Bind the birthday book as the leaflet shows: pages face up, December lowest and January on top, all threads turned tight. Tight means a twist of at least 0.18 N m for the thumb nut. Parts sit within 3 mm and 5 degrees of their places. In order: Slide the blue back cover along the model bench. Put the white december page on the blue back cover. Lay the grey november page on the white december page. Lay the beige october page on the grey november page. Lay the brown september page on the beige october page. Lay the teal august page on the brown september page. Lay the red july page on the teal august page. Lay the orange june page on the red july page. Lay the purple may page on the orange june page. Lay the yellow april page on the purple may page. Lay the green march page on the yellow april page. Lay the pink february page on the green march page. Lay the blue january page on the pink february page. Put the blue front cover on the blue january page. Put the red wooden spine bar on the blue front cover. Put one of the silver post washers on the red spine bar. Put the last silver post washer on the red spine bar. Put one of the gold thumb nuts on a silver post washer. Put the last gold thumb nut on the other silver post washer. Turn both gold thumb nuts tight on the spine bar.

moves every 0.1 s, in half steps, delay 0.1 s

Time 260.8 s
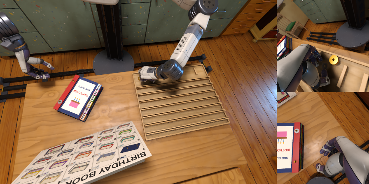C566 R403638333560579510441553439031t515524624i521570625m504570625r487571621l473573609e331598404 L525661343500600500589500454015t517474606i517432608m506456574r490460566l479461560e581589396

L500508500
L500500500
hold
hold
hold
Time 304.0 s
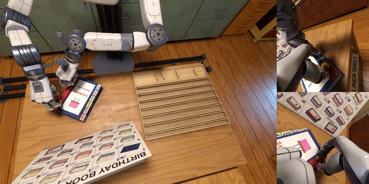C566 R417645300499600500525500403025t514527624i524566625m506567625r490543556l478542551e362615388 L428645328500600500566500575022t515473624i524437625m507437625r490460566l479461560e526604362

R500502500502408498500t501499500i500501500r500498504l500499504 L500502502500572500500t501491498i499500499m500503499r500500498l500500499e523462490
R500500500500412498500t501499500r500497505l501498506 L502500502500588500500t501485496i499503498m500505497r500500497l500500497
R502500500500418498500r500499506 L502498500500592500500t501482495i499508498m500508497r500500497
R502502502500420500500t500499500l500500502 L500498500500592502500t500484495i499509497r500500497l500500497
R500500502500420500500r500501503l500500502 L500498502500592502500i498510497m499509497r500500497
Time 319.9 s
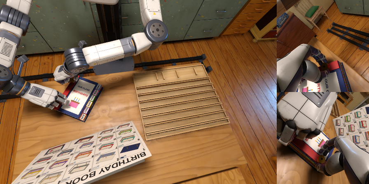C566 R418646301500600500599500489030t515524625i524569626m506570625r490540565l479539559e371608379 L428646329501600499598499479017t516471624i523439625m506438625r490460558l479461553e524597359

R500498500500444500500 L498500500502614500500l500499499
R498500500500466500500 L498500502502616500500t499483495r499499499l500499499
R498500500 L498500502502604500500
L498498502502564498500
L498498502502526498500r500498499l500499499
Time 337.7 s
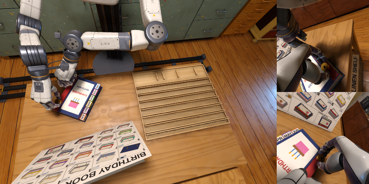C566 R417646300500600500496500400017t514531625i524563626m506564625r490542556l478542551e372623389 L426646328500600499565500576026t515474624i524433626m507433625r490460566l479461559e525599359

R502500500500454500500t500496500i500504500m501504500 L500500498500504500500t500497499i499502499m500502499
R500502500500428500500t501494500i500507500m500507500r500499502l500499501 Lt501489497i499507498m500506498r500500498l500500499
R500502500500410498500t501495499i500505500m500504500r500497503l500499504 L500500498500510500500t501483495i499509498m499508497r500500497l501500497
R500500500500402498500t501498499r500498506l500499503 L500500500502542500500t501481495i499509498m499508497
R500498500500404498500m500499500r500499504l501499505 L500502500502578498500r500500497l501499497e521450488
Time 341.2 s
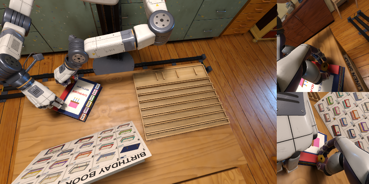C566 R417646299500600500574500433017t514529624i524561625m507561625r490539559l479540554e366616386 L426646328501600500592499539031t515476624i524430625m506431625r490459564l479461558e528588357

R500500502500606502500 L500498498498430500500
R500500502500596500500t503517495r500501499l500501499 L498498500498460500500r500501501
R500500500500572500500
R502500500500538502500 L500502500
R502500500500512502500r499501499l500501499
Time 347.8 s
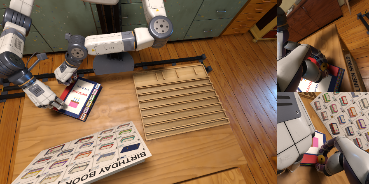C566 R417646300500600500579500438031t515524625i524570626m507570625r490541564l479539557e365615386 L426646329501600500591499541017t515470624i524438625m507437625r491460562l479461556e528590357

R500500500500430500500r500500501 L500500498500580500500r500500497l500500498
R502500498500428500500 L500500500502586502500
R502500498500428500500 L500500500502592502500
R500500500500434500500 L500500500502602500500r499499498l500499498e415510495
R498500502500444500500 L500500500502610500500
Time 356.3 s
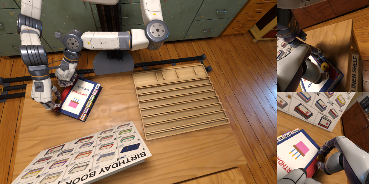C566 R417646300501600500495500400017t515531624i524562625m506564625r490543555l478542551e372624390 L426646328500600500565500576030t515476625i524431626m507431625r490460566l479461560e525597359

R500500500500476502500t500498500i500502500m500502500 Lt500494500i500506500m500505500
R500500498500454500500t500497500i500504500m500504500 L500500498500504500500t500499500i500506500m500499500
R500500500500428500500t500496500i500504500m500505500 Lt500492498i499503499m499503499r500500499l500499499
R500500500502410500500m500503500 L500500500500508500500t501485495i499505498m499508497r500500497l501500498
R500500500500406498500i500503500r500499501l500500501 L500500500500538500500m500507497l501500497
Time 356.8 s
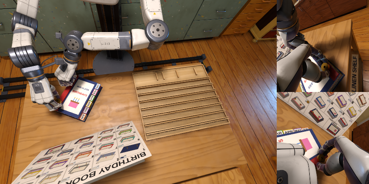C566 R417646300499600500533500406026t515526624i524567625m506569625r490543555l478542551e368622390 L426646328500600500567500575019t515472625i524438626m506438625r490460565l478461559e525597359

R500500498500410498500t500499500r500498504l500498504 L500500500500570500500r500500497l501499497e520468494
R502500500500416498500t500499500l501497504 L500500500502586500500t500486496i499505498r500500497l501500497
R502498500500422498500r500498506l500499504 L500500500502586500500t499485496i499506498m500507498r500500497l500500498
R502500500500426498500r500500504l501500502 L500500500500586502500t498482495i498508498m499509497r500500497l500500498
R502500500500426500500r500500502l501500502 L500498500500588502500r500500497l500500498
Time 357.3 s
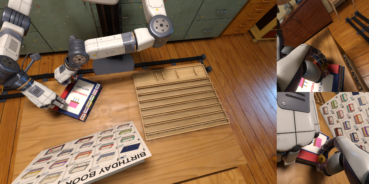C566 R417646300500600500588500453029t515525624i524569625m506569625r490541561l478540555e366613384 L426647328501600500597499522017t517470624i524438625m507438625r490460561l479461555e528591358

R502500500500424500500r500500502l501500502 L500500500500590500500i499508497l500499498
R500500500500424500500r500500502 L500500500502594500500r500499498l500499498
R500500500500432500500r500500502l500500502 L500500502502604500500
R500500500500446500500r500500502l500500502 L502500502500612500500
R500498500500470500500 L502500502500614498500t497483494m500509496r499499499l500499499e373470497
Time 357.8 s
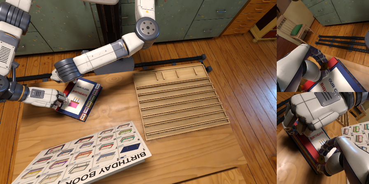C566 R417646300500600500599500514029t515525624i524569625m506569625r490541564l478540558e378601373 L427646328500600500582500442017t517470624i524438625m506438625r490459557l479460552e514594356

L500500502502600498500t496484495
Rl501499501 L500498502502560498500i499507498m500508496r500499499l500499499
Lt496483494m500508496r500499499
Lr500498499
hold
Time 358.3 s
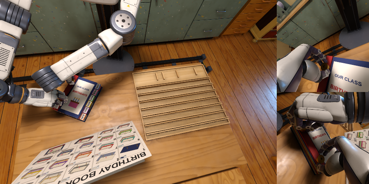C566 R417646300500600500597500522029t515524624i524569625m506569625r490541566l479539560e383596370 L427646328500600500539500408017t517470624i524438625m506438625r490458556l478458551e492589357

hold
hold
R498500500t500510500i500490500m500490500 Lt498491498i499504499m500504499
R498500500500502500500t500504499i499499500m500499500l500500499 L498500500498492500500t500499500i500499500m500500501
R496500500t501500500i499497500m500497500l500501500 L498500500498464500500t500502500i500498500m500498500e545502490
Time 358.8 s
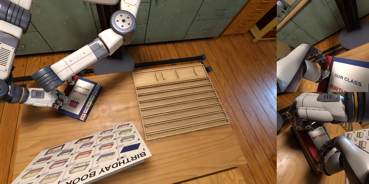C566 R417646300500600500598500522022t515528625i524565625m506564625r490541566l479539560e383596370 L427646329501600500539500408018t517471624i524438625m505438625r490457556l478458551e492589357

R500500500500504500500t501502500i499499500m500499500 L500500500500436500500t500504500i500496500m500496500
Rt501509498i500494499m500494499r500500499l500500499 L502500498500414502500t499504499i500494500m500493499r500501502l500501501
R502500500500508500500t501516496i499492498m500492497r500500497l500500497 L500500498500404502500t498504500r500500504l501503503
R500500500500532500500t501519494i499491497m499492496l501500497 L500500498498398502500t498502500m501497500r500501504l501502505e605502503
R500500500500562500500m499492497r500500497l501501497 L500500500498398502500t499500500r500503504
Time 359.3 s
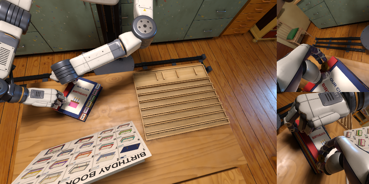C566 R417646300500600500599500516018t515529624i524563625m507562625r490541564l478539558e381598371 L426646328501600500587499451030t516476624i524431625m506431625r490457559l478460553e511592355

R498500500500582500500r500500497l501501498 L500498500500406502500r500503504l500500502
R500500500500590500500t503518495l500500498 L500498502500414502500r500501505l500500502
R500500500500594498500r500500497l500500498 L500500500500418502500e531504507
R502500500500596498500i498491498l500500498e476556550 L498500502500418502500r500500502l500500502e518548519
R500500500500600500500e500556542 L500502500500414500500r500500501e502570522
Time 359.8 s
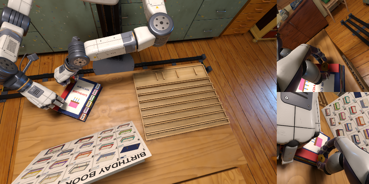C566 R417646300500600500584500445017t515530624i524563625m506562625r490541560l479540554e367613383 L427646328501600500596499527030t515476624i524431625m506431625r490460565l478461557e528589357

R500500500500606500500t502518494r500501497l500501498 L502500498498414500500r500500501l500500502
R500500498500612500500 L500500496498422500500
R500500498500602500500 L498500498498450500500l501500501
R500500498500582500500 L500500498
R500500500500548502500i499490497r500501499l500501499
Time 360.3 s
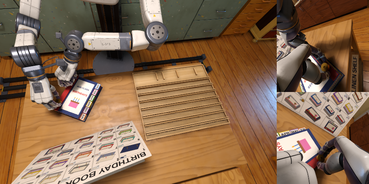C566 R417646300501600500509500400017t515530624i523563626m506562625r490541557l478541552e370624390 L426646328500600499565501576030t515476624i524431625m507431625r490460566l479461559e525600360

hold
hold
Rt502512496i499493497m500496498r499501499
hold
Rt501509498i499495499m500497499r500501500 L500500500
R502500500t500503500i500499500m500499500r501500500
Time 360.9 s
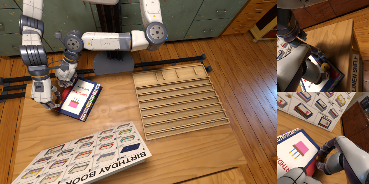C566 R417646300500600500495500400018t515529624i524563625m506562625r490543555l478542551e374625390 L427646328500600499565500576030t515476624i524431625m507431625r490460566l479461559e525600360

R502500500500494500500t500499500i500501500m500501500
R502500500500474500500t500497500i500503500m500503500r500499500
R500500500500450500500t500496500i500506500m500506500r500499501
R500500500500426500500t500495500i500506500m500506500r500497503l500499501
R500502500502410500500t500498500i500503500r500499506l501498505
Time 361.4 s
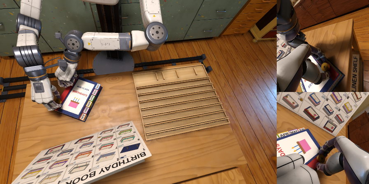C566 R417646300499600500519500402027t515525624i524568625m506567625r491542556l478542551e371624390 L427646328500600499565500576030t515476624i524431625m507431625r490460566l479461559e525600360

R500500500502400498500r500499505l500498504
R502500500500396498500l501498506
R502498500500398498500r500500502
R502498500500398498500r500500502l501500504
R502498500500398498500l500500502
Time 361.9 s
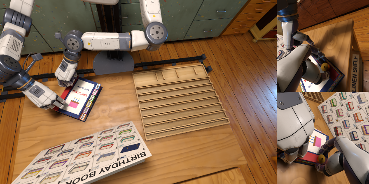C566 R417647300499600500588501452030t515524624i524569625m506570625r491540563l479539558e367615385 L426646328501600499565500576030t515476624i524431625m507431625r490460566l479461559e525600360

R502500500500402498500r499500502
R502498500500418498500r499500502
R500498500500440500500r500500502
R498500502500466500500
Rr500500501
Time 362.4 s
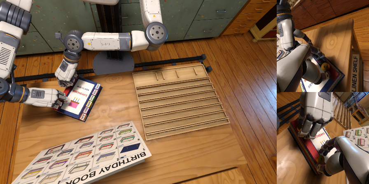C566 R418646300500600500598500520030t515524624i524569625m506570625r490540565l479539560e381599371 L427646328500600499565500576030t515476624i524431625m507431625r490460566l479461559e525600360

hold
hold
R500500498t500501500i500498500m500499500
R498500496t500511500i500490500m500489500
R496500496500502502500t500505499i500497499m500498499r500500499
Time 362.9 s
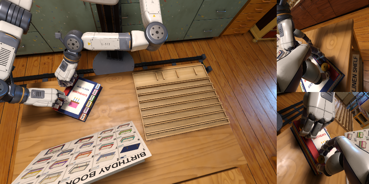C566 R417646300501600500597499522029t515525624i524568626m506569625r490540566l479539560e383597370 L427646328500600499565500576030t515476624i524431625m507431625r490460566l479461559e525600360

Rt500501500i500496500m500497500r500501500
R500500500500504500500t500503499i499497499m500498499r500501500
R500500500t501510498i499493499m500494499r500500499l500500498
R500500500500508500500t501515496i499492498m500493498r500500497l501500497
R500500498500534500500t501512497i499493498m500495499
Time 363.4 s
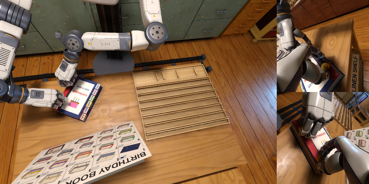C566 R417646300500600500598500520018t515530624i524563626m506563625r490541565l478539559e383597370 L427646328500600499565500576030t515476624i524431625m507431625r490460566l479461559e525600360

R500500498500564500500t501513496i499492498m500495498r500500497l501501497
R498500500500590500500r500500497
R498500500500608500500t502514496m500495498l501501498
R500500500498614500500r500500497l500500498
R500500500498614500500t503515495i497490496m500493497l500500498
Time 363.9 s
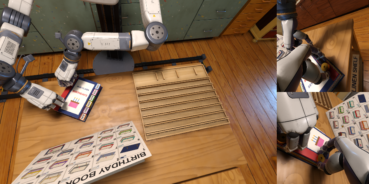C566 R417646300499600501588501453017t514531624i525563626m506562625r490541561l479540555e369611381 L427646328500600499565500576030t515476624i524431625m507431625r490460566l479461559e525600360

R502500500500612498500t503517495i497489497m500492497r500501497l500500498
R502500500500612498500l500501498
R500500500500602500500i498490497r500501498
R500500500500590500500t505518494m499493497
R500500498500558500500r499501499l500501499
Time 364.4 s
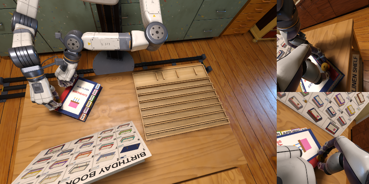C566 R417646300500600500514500401016t513530624i524562626m507562625r490541557l479541552e368622390 L427646328500600499565500576030t515476624i524431625m507431625r490460566l479461559e525600360

R500500498500526502500t506516495i498492497
R500500498500506502500t507518494i498491497r500501499
Rr500501499
hold
R500500500t504511497i499494498m500496498
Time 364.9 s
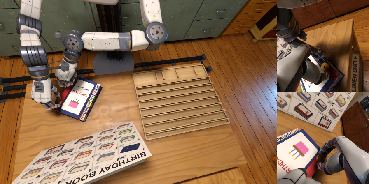C566 R417646300500600500495500400017t513530624i524562625m506562625r490543556l478542551e372624389 L427646328500600499565500576030t515476624i524431625m507431625r490460566l479461559e525600360

R500500500500498500500t501502500i500499500m500499500
R500500500500490500500t500498500i500502500m500502500r500499500
R500500500500470500500t500496500i500504500m500504500
R502500500502446500500t501495500i500506500m500506500r500499502l500499501
R502500500502422500500i500505500m500506500r500500504
R500500500500408500500t502498500r500499503l501498505
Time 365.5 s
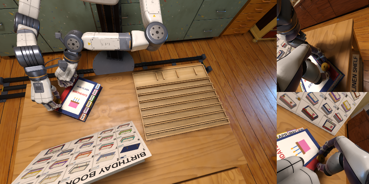C566 R417646300500600500516500401025t513526624i524566625m506566625r490542556l478541551e369622390 L427646328500600499565500576030t515476624i524431625m507431625r490460566l479461559e525600360

R500500500500400498500r500499506l501499504
R500500500500398498500l501498504
R502500500500396498500m500500501r500499504l500499504
R502500500500398498500r500500502l500500504
R502498500500398498500r500500502
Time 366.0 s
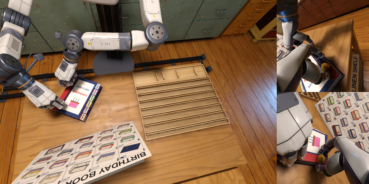C566 R417647300499600500585501447030t515524624i524569625m506570625r490540564l479539557e366613384 L426646328501600499565500576030t515476624i524431625m507431625r490460566l479461559e525600360

R502498502500404498500
R502498502500420500500r500500501
R500500500500444500500
R500500500500472502500
hold
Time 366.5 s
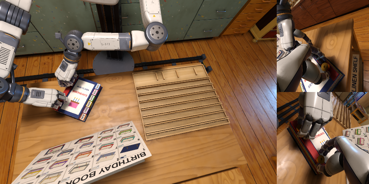C566 R418646300501600500598499519030t515524624i524569625m506570626r490540566l478539560e382597371 L427646328500600499565500576030t515476624i524431625m507431625r490460566l479461559e525600360

hold
hold
Lt500497500i500502500m500503500
Lt500494500i500505500m500505500
Lt500494499i499502500m500503499r500500499
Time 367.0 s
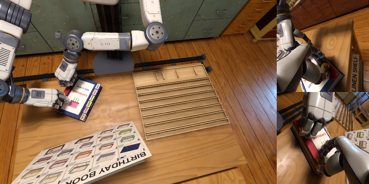C566 R417646300500600500597500522030t515524624i524569625m506570626r490540566l478539560e383596370 L427646328500600499565500576029t515475624i524431625m506431625r490460566l479461559e525600360

Lt500499500i500504500m500505500r499500500
Lt500502500i500504500m500504500r499500500
L498500498r500500501
Li500504500m500504500
Lt500493499i499502499m500502499r500500499
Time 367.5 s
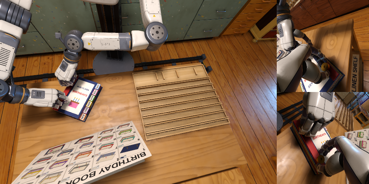C566 R417646300500600500597500522030t515524624i524569625m506570626r490540566l478539560e383596370 L426646328500600499565500576021t515474624i524437625m506438625r490460566l479461559e525600360

Lt501485497i499504499m499504498r500500497l500500498
Lt502480494i498507497m499507496
Lt502482495r500500497l501500497
Lt502482495i499509497m500508497r500500497
Lr500500497l501499498
Lr500500497l500500498
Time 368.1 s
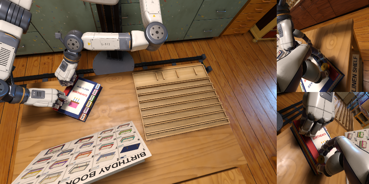C566 R417646300500600500597500522030t515524624i524569625m506570626r490540566l478539560e383596370 L426646328500600499565500576017t515471624i523438625m506440624r490460562l479461556e525600360

Lr500500497l500500498
hold
Lr500499497l500499498
hold
Rt500509500i500490500m500490500
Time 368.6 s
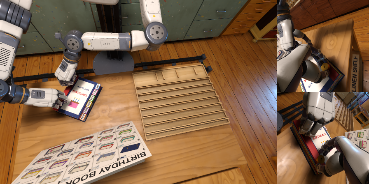C566 R417646300500600500597500522030t515524624i524569625m506570626r490540566l478539560e383596370 L426646328500600499565500576017t515471624i524439625m506440624r490460558l478460553e525600360

R496500498t500511500i500488500m500487500 Lr500499499l500499499
R496500496500502498500t500511500i500492499m500492499
R498500498500504498500t501504499
R498502498500504500500t502521493i497488496m500489494r500500498l501500498 Lr500499499l500499499
Rt504536483i496480492m499481490r500500497
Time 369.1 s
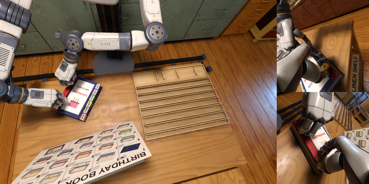C566 R417646300500600500598500521018t515529625i525563626m506563626r490540566l478539560e383596370 L426646328500600499565500576017t515471624i524439625m506440625r490459557l478459552e525600360

R500500498500510500500t506542477i495476489m499477487l501500497
R500500498500530500500r500500497
R500500498500550500500t506541478i497474489m500477488r500500497l500500497
R500500500500564500500i503471488m502481490
R500500502500570500500t504541478r500500497l500500498
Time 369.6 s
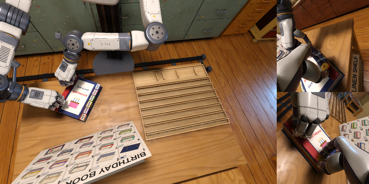C566 R417647299500600500600500496014t516531624i524563626m505558624r490540561l479539555e377602374 L426646328500600499565500576017t515471624i524438625m506440625r490458556l478458551e525600360

R500500504500572500500i493476489m498482491l500501498
R498500504500570500500t505539480i493479491m495483491r500501497l500501498
R498500502500570498500t508537483i496481492m495483492l500501498
R498500500498568500500t512536484i500479492l500501498
R500500500500564500500m502486493r499501499
